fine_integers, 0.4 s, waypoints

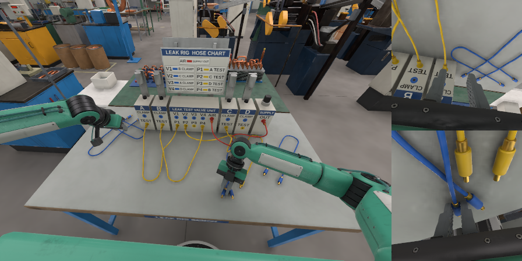R 397 -101 836, -45 21 -87, -41 -91 0, 14. L 573 377 1007, 50 -1 -87, 1 100 0, 35. Base. Camera 135 7 1460, 70 5 -71, 7 -100 0
39687,-10109,83621,-28676,6213,7648,1363,57328,37652,100701,133,26179,-67,3455,0,0,0

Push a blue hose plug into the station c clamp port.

39651,-10071,87654,-28634,6304,7581,43,57351,37653,100707,135,26183,-62,3455,-6,5,0
